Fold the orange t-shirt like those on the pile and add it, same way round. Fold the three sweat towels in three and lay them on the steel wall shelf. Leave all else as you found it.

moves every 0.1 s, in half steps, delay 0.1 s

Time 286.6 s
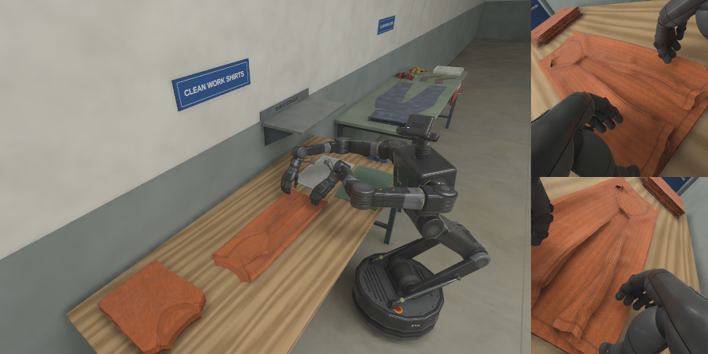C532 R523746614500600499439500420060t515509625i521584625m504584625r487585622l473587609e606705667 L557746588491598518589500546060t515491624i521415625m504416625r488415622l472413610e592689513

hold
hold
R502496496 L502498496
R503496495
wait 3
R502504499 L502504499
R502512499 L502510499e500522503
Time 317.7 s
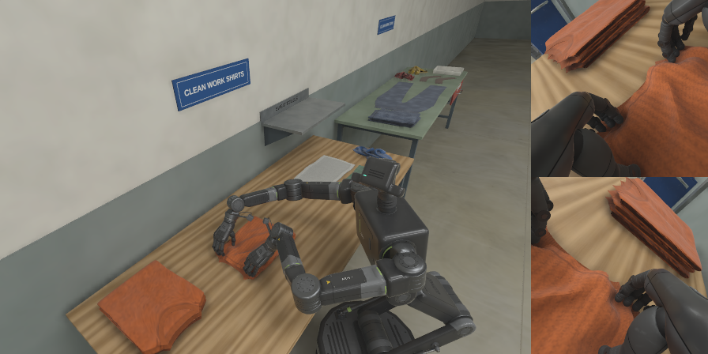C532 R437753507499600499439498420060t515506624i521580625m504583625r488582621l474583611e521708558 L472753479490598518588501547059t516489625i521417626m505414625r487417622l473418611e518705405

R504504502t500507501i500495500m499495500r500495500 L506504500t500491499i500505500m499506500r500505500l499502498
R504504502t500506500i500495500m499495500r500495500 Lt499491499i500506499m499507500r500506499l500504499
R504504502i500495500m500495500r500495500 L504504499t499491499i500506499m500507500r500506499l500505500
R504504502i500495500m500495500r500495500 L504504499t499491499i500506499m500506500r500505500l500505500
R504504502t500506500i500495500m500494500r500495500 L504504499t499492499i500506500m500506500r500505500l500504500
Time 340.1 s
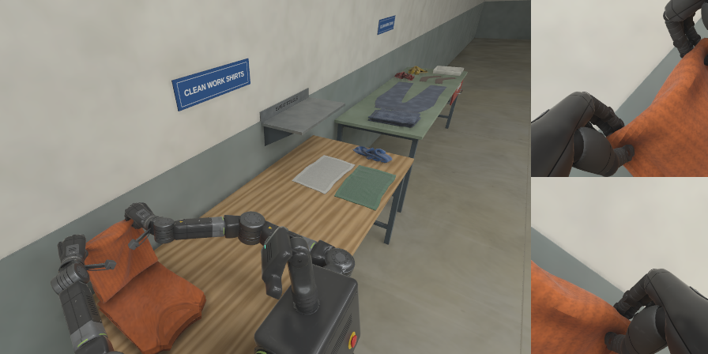C532 R355679476440564547449423539011t513523624i521549625m504550626r487547621l472591609e474680459 L327679440457570557521569431010t519466624i520441626m503442626r487447622l472446609e399681337

R518536490 L519536489
R530528482499500498500 L528528481499500498500
R539524475497500497500 L539524475497500497500e501490452
R546522471496500495500 L545520470496500495500e504480446
R546522468496500495500e521506527 L548520467496500495500
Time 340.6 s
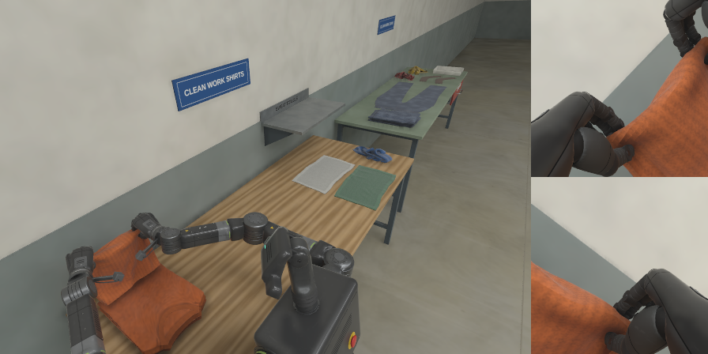C532 R361688471440566546448424540011t513523624i521549625m504550626r487547621l472591609e477686465 L332689435458571557522569430010t518466624i520441626m503442626r487447622l472446609e398683327

R545522470496500495500 L546524468496500495500
R542524472496500495500 L545524470496500495500
R539528475495500494500 L542528472495500494500
R539528475495500494500 L540528473495500494500
R539530475495500494500 L539530475495500494500
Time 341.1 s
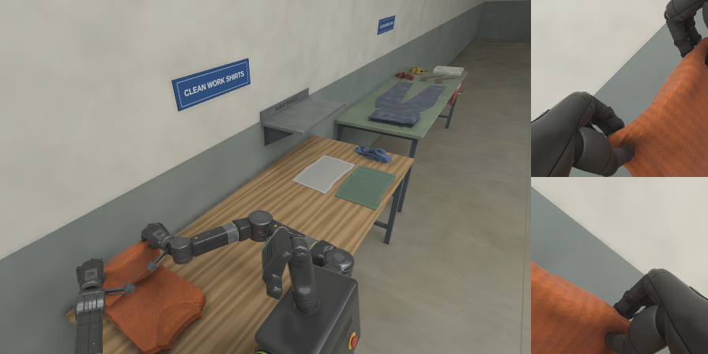C532 R370695464443569544445428542011t513523624i521549625m504550626r487547621l472591609e481688471 L342695428460574554524566429010t518466624i520441626m503442626r487447622l472446609e400680314

R539530475496500495500e505510509 L539528475496502495500m501504498
R536530474496500493500e506506508 L539530475495502494500
R537530476496500493500 L539532475495500494500
R535530476495500494500 L537530476495500494500
R534530479495500494500 L534530479495500494500
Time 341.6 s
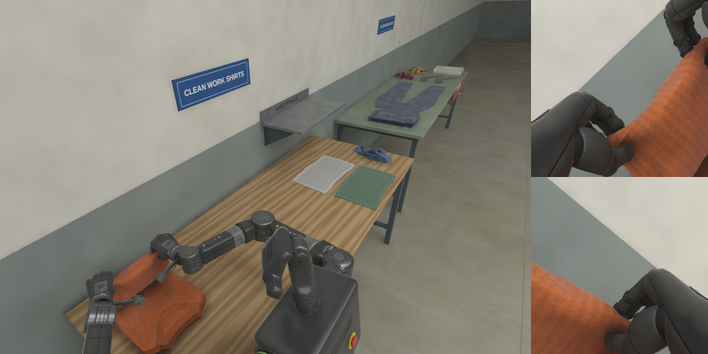C532 R379703457446574541442432545011t513523624i521549625m504550626r487547621l472591609e484691474 L351703421464578551527561426010t518466624i520441626m504442626r487447622l472446609e402684305

R532528478494500492500 L533528480495500494500
R531528481494500492500 L532530478494500492500
R530528480494502492500 L530528480494500492500
R528528481494500492500e501506502 L528528481494500492500
R527528479495500491500 L527528482494500492500
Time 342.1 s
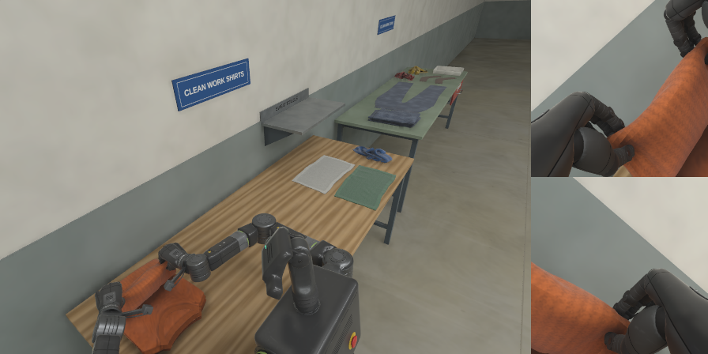C532 R387712451451579538438438548011t513523624i521549625m504550626r487547621l472591609e485696475 L359712415469582548531556423010t518466624i520441626m504442625r487447622l472446609e404687298

R527526485495500491500 L527526482494500492500
R525526484494500492500 L527524485494502492500e505496490
R522524486494500492500 L524524485494502492500
R521522487494500492500 L521522487494500492500
R521522487494500492500 L518524487494500492500
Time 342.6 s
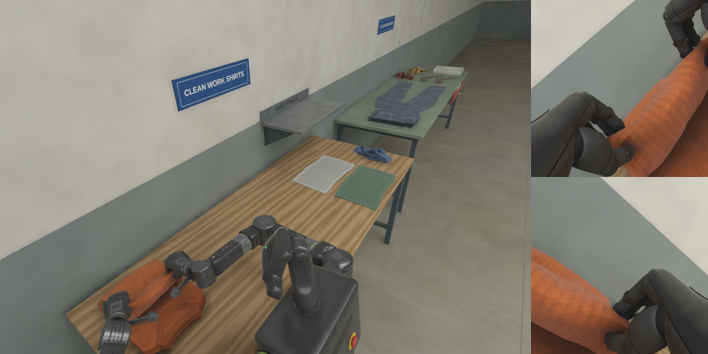C532 R394720446457584533433446551011t514523624i521549625m504549626r487547621l472591609e486698476 L366720410476587543534549420010t518466624i520441626m504442625r487447622l472446609e405687294

R519522489494500492500 L518522490494500492500
R515520490495500491500 L518520490494500492500
R513518491495500491500 L516518491494500492500
R513516491494500492500 L513518491494500492500
R513516494494500492500 L512516492494500492500
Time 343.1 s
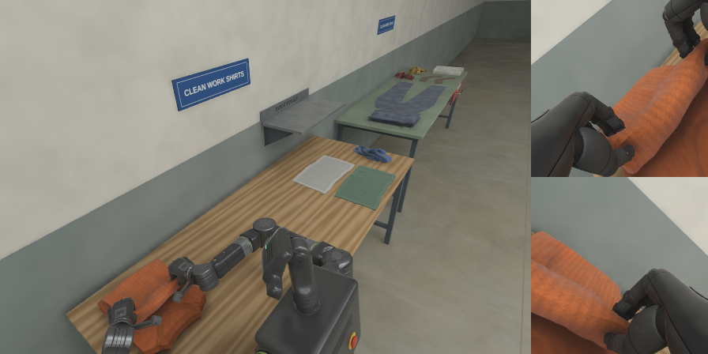C532 R397726443463589528430454554011t514523624i521549625m504549626r487547621l472591609e486701476 L369726407482591538538542417010t518466624i520441626m504443625r487447622l472446609e406688293

R512514495495500494500t502514497 L512514492495500494500
R512514495495500494500 L512512495495500494500
R510512494495500494500e499500498 L510512497495500494500
R509512495495500494500 L509512498496500495500
R507510496496500495500 L507510496496500495500
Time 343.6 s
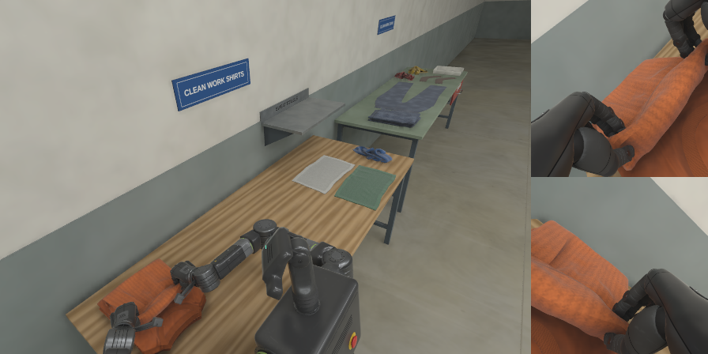C532 R400731441469592524427460556011t514523624i521549625m504549625r487547621l472591609e486703476 L372731405487593533540536416010t518466624i520441625m504443625r487447622l472446609e406688293

R506506498497500497500
hold
L503498500
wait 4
L504498502
L505498503
hold
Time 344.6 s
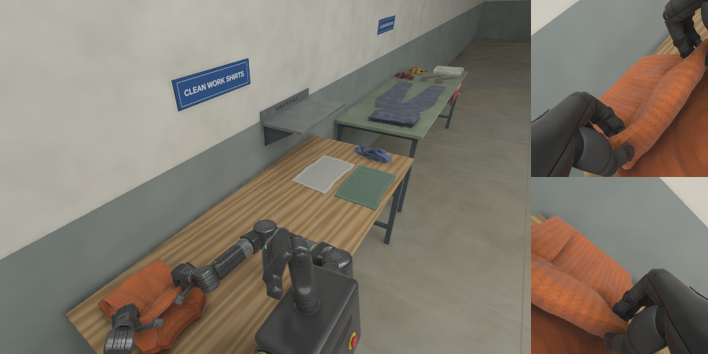C532 R400732441470593523427462556011t514523624i521549625m504549625r487547621l472591609e486704475 L372732405489594532541534415010t518467624i520441625m504443625r487447622l472446609e406689293

hold
L503496500
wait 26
R500488506503500503500 L500488503503500503500
R494478508505500506500 L495478507505500506500
R491468511506500508500 L492470509506500508500
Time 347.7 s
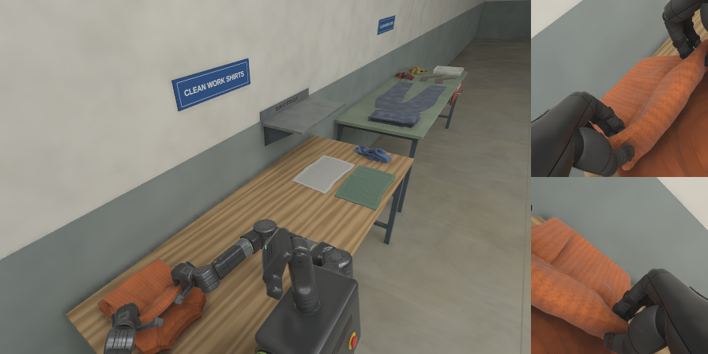C532 R400731442469592524427461556011t514523624i520549625m504549625r487547621l472591609e486703475 L372731405487593533540536416010t518467624i520441625m504443625r487447622l472446609e406689293

R489466512506500510500 L488466510506500510500
R486460515508500512500 L485460513508500512500
R483458517508502512500 L483458517509500511500e497488508
R479454518509502511500 L477454519509500511500
R476452521509500511500e496474498 L476452521509500513500
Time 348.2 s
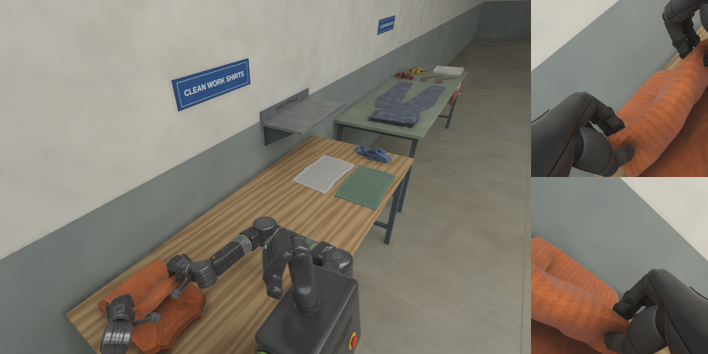C532 R395722445461587530431451554011t514523624i521549625m504549626r487547621l472591609e486700476 L367722409479589540537545419010t518466624i520441625m504443625r487447622l472446609e406687294

R471450525509500513500e497474500 L471448525509500513500
R468448527509500513500e497476500 L468446527509500513500
R465444530509500513500e496478495 L465444530510500512500
R462442532509500513500e495478494 L461442531510500512500
R460442534509500513500e494478492 L459440532509500513500
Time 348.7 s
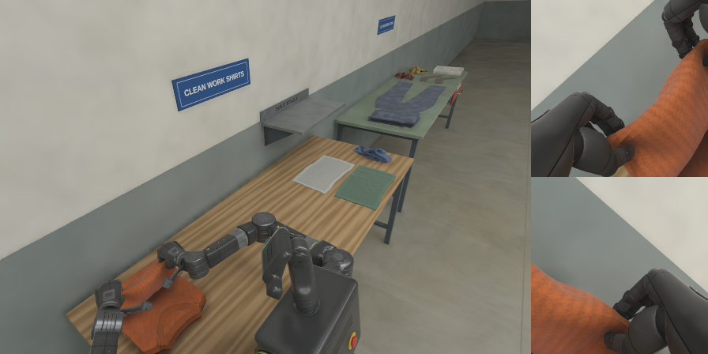C532 R386708452452580537437440549011t514523624i521549625m504549626r487547621l472591609e485694475 L358708416470583547531555423010t518466624i520441626m504442625r487447622l472446609e404684299

R459442535510500512500e492480491 L458442534509500513500
R456438535510500512500e488478486 L456438535509500513500
R458438534509500513500e490478485 L456436535510500512500
R457436536509500513500e489478483 L457436536510500512500
R457436536509500513500e490478482 L459436535509498513500
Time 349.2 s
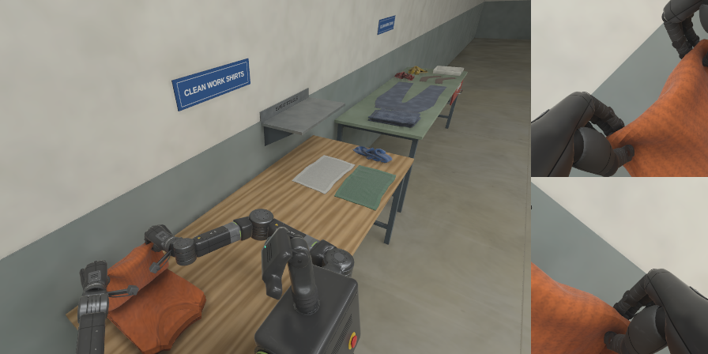C532 R375695461445572543443430544011t514523624i521549625m504549626r487547621l472591609e482688472 L347695425463576553525563427009t518466624i520441626m504442625r487447622l472446609e401680309

R456442535508500512500 L458442534508498512500
R456448535508500512500 L456446535509500511500
R458458534509500511500 L456460535508500509500
R459468535509500511500 L458468534506500510500
R460478534506498510500 L460476534506500510500
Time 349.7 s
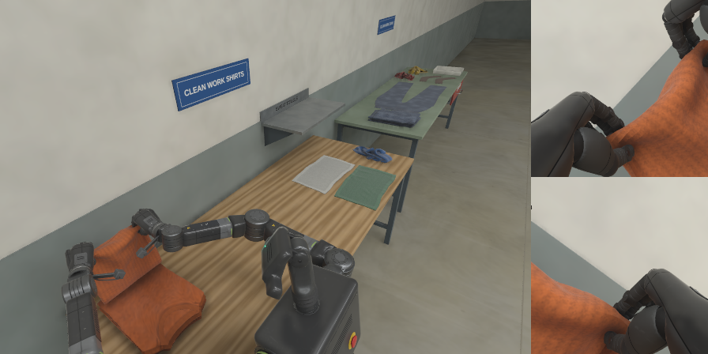C532 R362681470439563548450422538011t514523624i521549625m504549626r487547621l472591609e478683466 L335681434456568558519571432009t518466624i520441626m504442625r487447622l472446609e399679323

R462482532505498509500 L460482534506500510500
R463488531505500509500 L463486531506498510500
R465490530505500509500 L467490529505498509500
R470494526505500506500 L471492525505500506500
R476496521505500506500 L476494521505500506500
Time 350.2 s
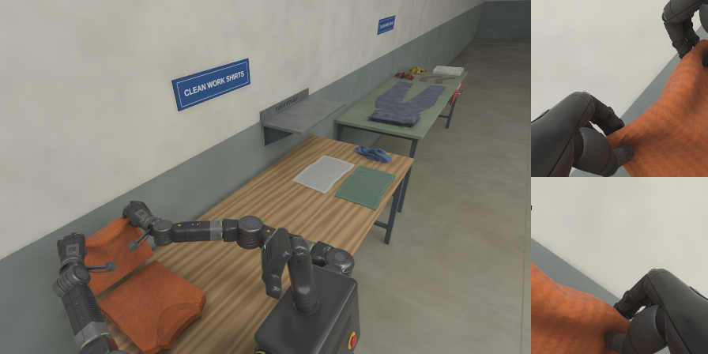C532 R350677480434555551456417534011t514523624i521549625m504549626r487547621l472591609e472683457 L323677443451561562514576436009t518466624i520441626m504442625r487447622l472446609e398685340

R489498512 L488496513
hold
hold
R507496499
hold
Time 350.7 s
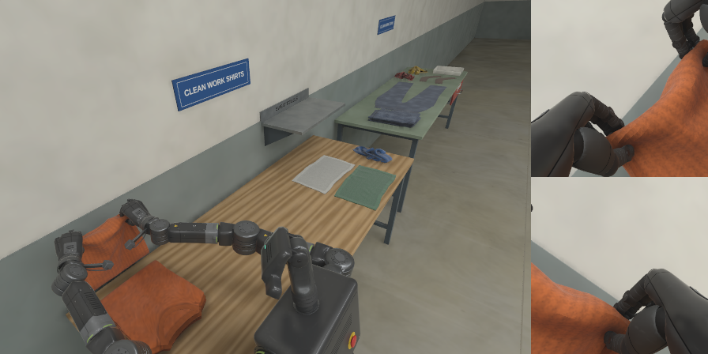C532 R347677482433553552458415532010t514523624i521549625m504549626r487547621l472591609e469683450 L320676446450559563512577437009t518466624i520441626m504442625r487447622l472446609e400687349

L504498499
hold
hold
hold
hold
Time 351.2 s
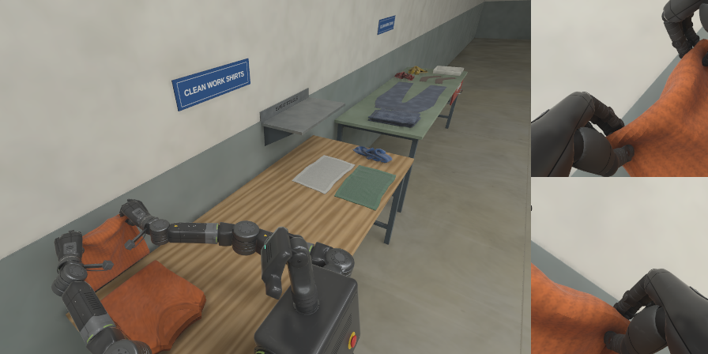C532 R347677482433553552458415532010t514523624i521549625m504549626r487547621l472591609e469683450 L319677446450559563512577437009t518466624i520441626m504442626r487447622l472446609e400687349

R508496501 L509494498
R510496499
hold
hold
hold
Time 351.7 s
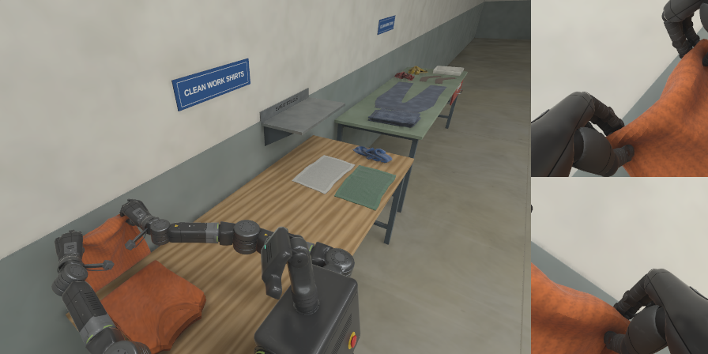C532 R348676482433553552458415532010t514523624i521549625m504549626r487547621l472591609e470683451 L320676446450559563512577437009t518466624i520441626m504442626r487447622l472446609e400687348

R506510500 L507510499
R507524499 L509522498
R510532499 L509532495
R512530495e505514515 L510530494
R515528493e506510516 L513528494
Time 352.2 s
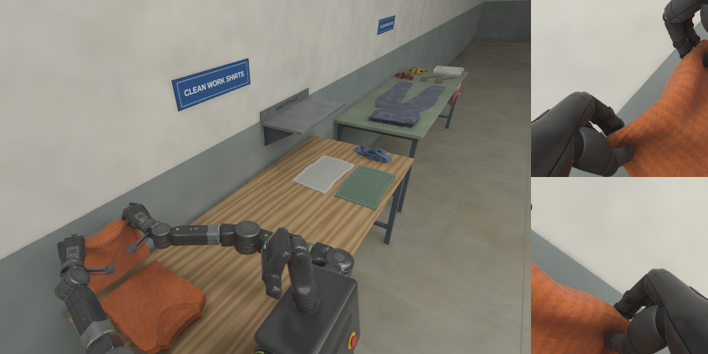C532 R348682481433553552458415532010t514523624i521549625m504549626r487547621l472591609e470685453 L320682445450559563512577437009t518466624i520441626m504442626r487447622l472446609e399690346

R516524491 L516520491499500498500
R521520487499500498500 L522520489e495500470
R527518485496500495500 L527518482497500497500e495492457
R533518480495500494500 L532516478496500495500
R536518477495500494500 L537514476495500494500
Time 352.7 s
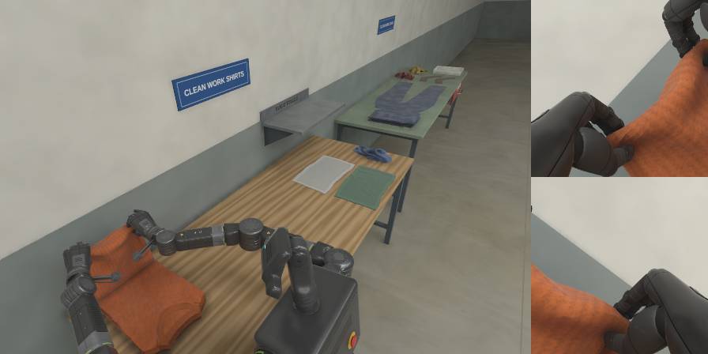C532 R353688478434555551456417533010t514523624i521549625m504549626r487547621l472591609e473688459 L324689442451561562514576436009t518466624i520441626m504442626r487447622l472446609e398691337

R537518476495500494500 L539514475494500492500
R539518475494500492500 L540518473494500492500
R537520476494500492500 L539520475494500492500
R536522477494500492500 L537524476494500492500
R536526477494500492500e510506515 L539526475494500492500
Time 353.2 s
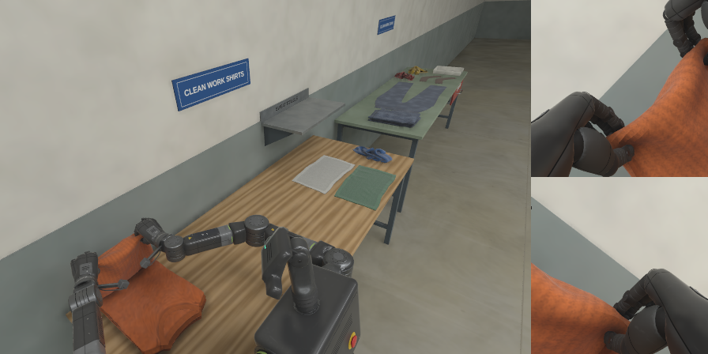C532 R361694471438562548451421538010t514523624i521549625m504549626r487547621l472591609e478690467 L333694435454567558518571432009t518466624i520441626m504442625r487447622l472446609e398683324

R536528474494500492500e510504515 L540528476495500491500e506494466
R537526476495500491500 L542528475495500491500
R536528474495500491500 L539532475494500492500
R535526476494500492500 L539526475494500492500
R537530476494500492500 L540528476494500492500
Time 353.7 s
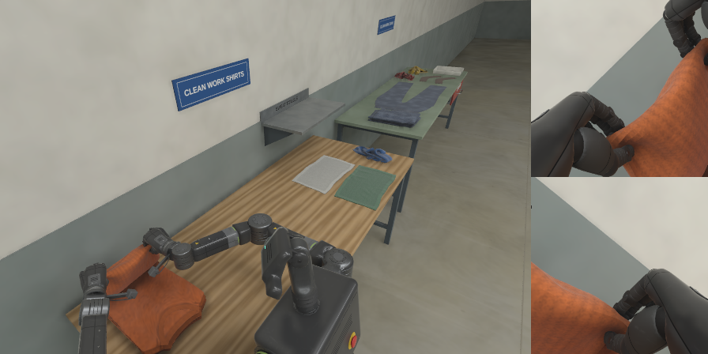C532 R369702465442568545446426541010t514523624i521549625m504549626r487547621l472591609e481693471 L341702429459572555523567429010t518466624i520441626m504442625r487447622l472446609e399682315

R537530476494500492500 L539530478494500492500
R535530476492500491500 L536530477492500491500
R532528478492500491500e504506505 L533530477494500490500
R532528478494500490500 L534528479494500490500
R532528478494500490500 L534530479492500491500
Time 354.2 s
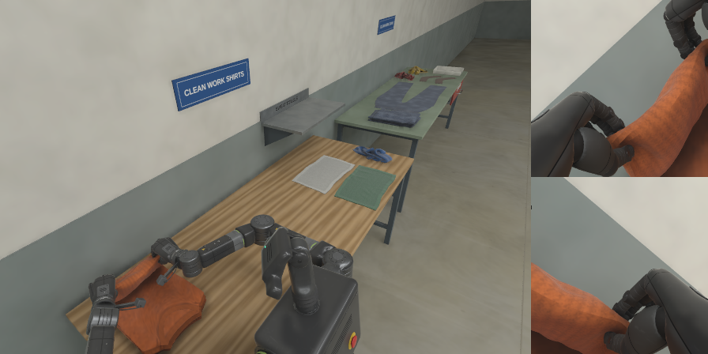C532 R378711458447575540441434546010t515523624i520549625m504549625r487547621l472591609e484696474 L350711422465579551528560425010t518466624i520441626m504442625r487447622l472446609e401686307

R532528478492500491500 L533526480492502491500
R531526481492502491500 L530528480492502491500
R528526484491500489500 L527526482492500491500
R524526485492500488500 L525526484492500491500e505494488
R522524486494500490500 L524524485491500489500
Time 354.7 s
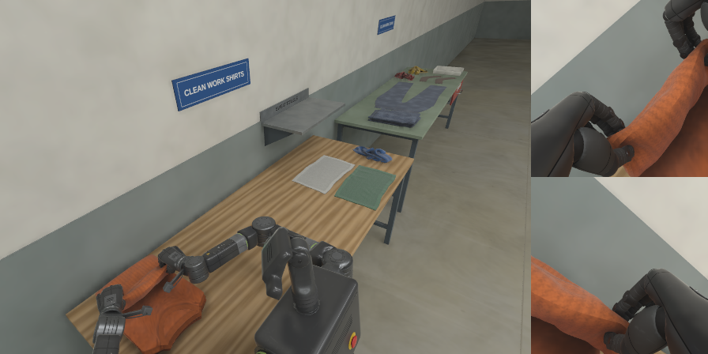C532 R386719453454582535435442550010t515523624i520549625m504549625r487547621l472591609e485699475 L358719416472585545533553421010t518466624i520441625m504443625r487447622l472446609e402688301

R520522486492500491500 L521520487492500491500
R519522489492500491500 L519522489492500491500
R516520491492500491500e500502500 L516522491494500490500
R516518491492500491500 L515520493494500490500
R512516492492500491500 L513518494492500491500
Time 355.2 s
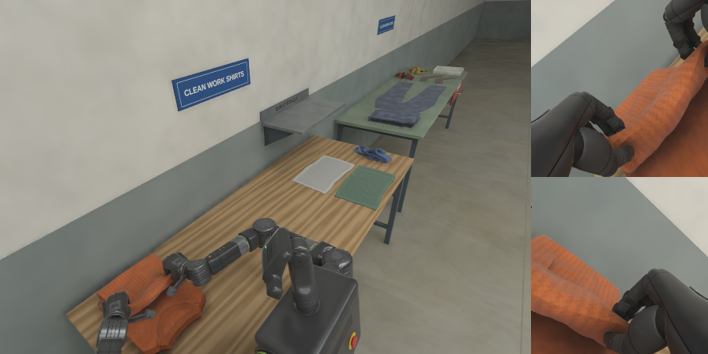C532 R390726449461587530431451553010t515523624i520548625m504549625r487547621l472591609e485701475 L362726413480590540537544418010t518466624i520441625m504443625r487447622l472446609e403687299

R512518492494500490500 L513516494492500491500
R510514494495500491500 L510514494494500492500
R510512497494500492500 L509514495494500492500
R509510498494500492500 L507512496494500492500
R507510499495500494500 L507510499495500494500
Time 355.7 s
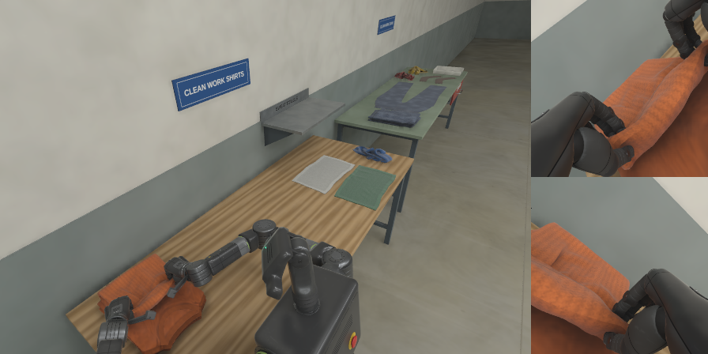C532 R392730447468592525427460556010t515523624i520548625m504549625r487547621l472591609e485703475 L364730411487593534540536416010t518466624i520441625m504443625r487447622l472446609e403687300

R506506498 L506504498
R504502499499500498500
hold
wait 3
L501498502
L500500503
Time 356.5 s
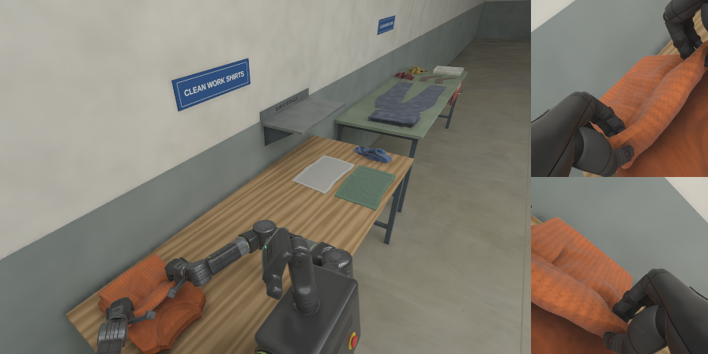C532 R393732447470593523427462556010t515523624i520548625m504549625r487547621l472591609e485704475 L365732411489594533541534415010t517467624i520441625m504443625r487447622l472446609e403687300

hold
L503498500
hold
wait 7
R503496500499500498500t501513498i500495498m500497499r500501501l500499500 L503496500499500498500t499489497i500506498m500503499r501500500l500499500
R501494502497500497500t501505499i501507502m500509501r499508502l500499500 L501494502496500495500t498499499i501496500m500494500r500490501l498490502
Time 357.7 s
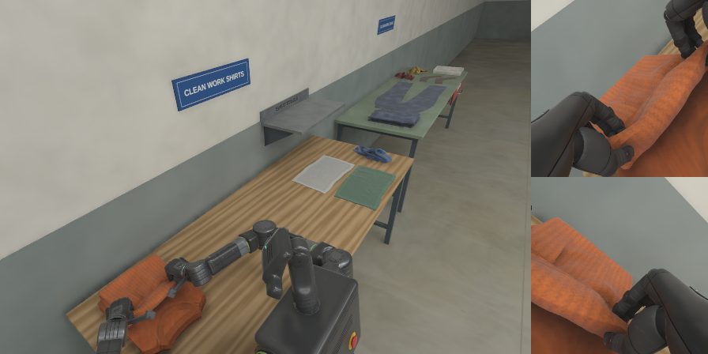C532 R393732447470593523427462556010t515523624i520548625m504549625r487547621l472591609e485704475 L365732411489594533541534415010t517467624i520441625m504443625r487447622l472446609e403687300

R501492502496500495500t500493500i501526502m500521501r497528503 L501490502496502495500t498515500i501482501m500482501r500476501l499479502
R501492502495500494500t500487500i500534501m500532501r499537501l500498500 L501490502496502495500t498523500i500476500m500478500r500472500l500473500
R500494500495500494500t500484500i499529498m501526499r500528499l500499500 L501492502495500494500t498524499i500478499m500482499r500481499l501481499
R499494498495500494500t500490500i499516498r501511498l501498500 L501492504494500492500t499514499i500489499m500487499r500490499l501487498
R497494500494500492500t500497500i500505499m500507499r502504498 L498492504494500492500t500505500m500494500r500495499l501493499
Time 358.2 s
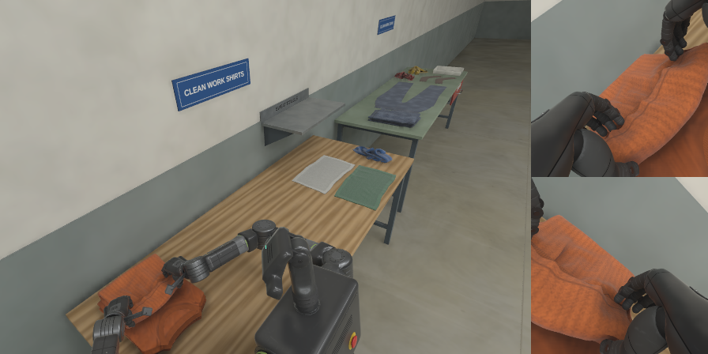C532 R393731447475595519425468558056t515510625i521582626m504580626r486583623l472588609e485703474 L364731411494596529542529414056t515489624i521417625m504420625r487420622l471419610e402686302

R498494501492500491500r501502499 L498494504494500492500
R497494500492500491500 L500496503492500491500t500499500
R497496500492500491500i500499500 L500494503492500491500t500499500r500499500
R496494501492500491500 L498494504492500491500
R496496501492500491500 L500496506491500489500e494492524
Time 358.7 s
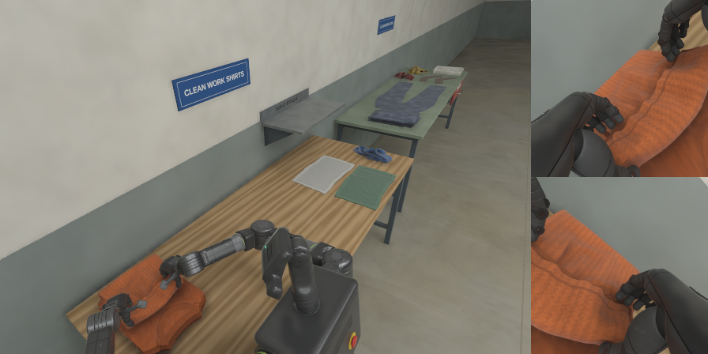C532 R392731447482597513423478560060t515509625i521585626m504585625r487585622l473587609e483701473 L364730412501597523544520412061t515491624i521415625m504416625r487416622l472413609e401685306

R496496501492500488500 L498496504491500489500
R496498501492500488500e488486486 L497496505491498489500
R491496502490500488500 L495496507491498487500
R490498503488500486500 L495498510490500485500
R487498503487500485500 L495500515487500485500
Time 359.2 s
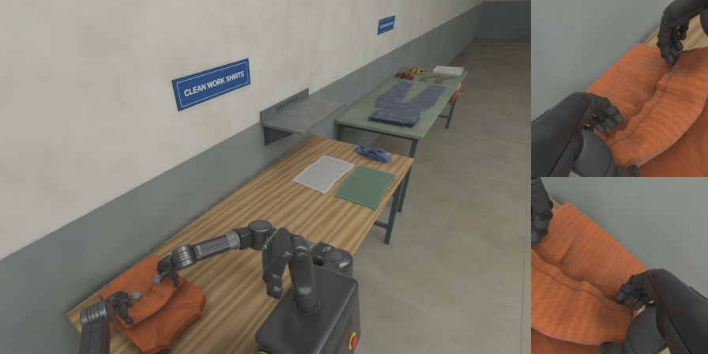C532 R390730447492600506421490561060t515509625i521584626m504585625r487585622l473587609e481699470 L363730413511598515546509412061t515491624i521415625m504416625r487415622l472413609e400683312

R484498503489500483500 L493498519487500485500
R486500502490500485500 L496498517488500486500
R491502502490500488500 L498502510490500488500
R496502501492500491500 L502504506491500489500
R500504500494500492500e488488486 L504504505494500490500
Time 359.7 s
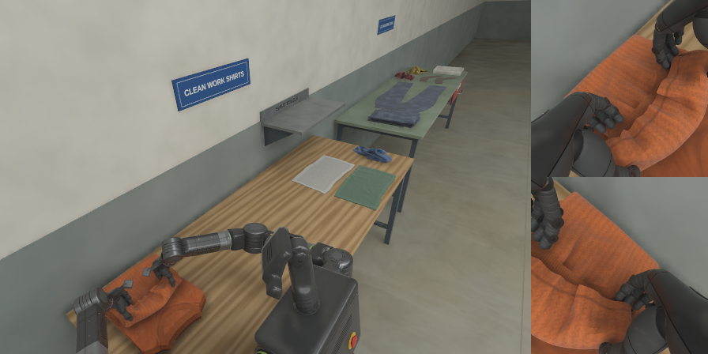C532 R386731447507600494421509561060t515509625i521584626m504585625r487585622l473587609e476696464 L361731416525597504546492411061t515491624i521415625m504416625r487415622l472413609e398683323

R500510500494500492500e490486488 L503508503494500492500
R501510502495500494500e492488491 L501510502496500495500
R503506500497500497500 L503506503497500497500
R503500500
hold
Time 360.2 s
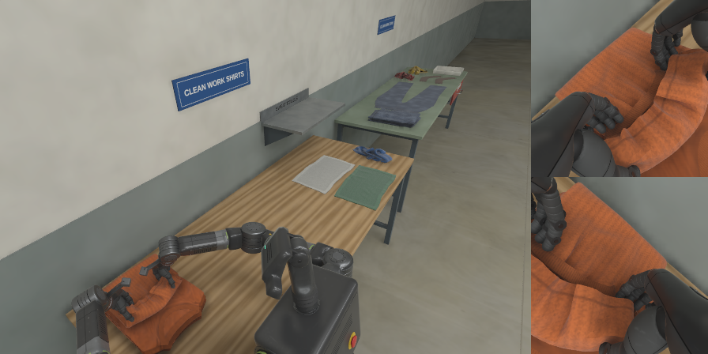C532 R386733447512599490422516560060t515509625i521584626m504585625r487585622l473587609e475694462 L361733417531595500545486412061t515491624i521415625m504416625r487415622l472413609e398684328

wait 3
R501498502
R500498500
R500498500t500500499
hold
hold
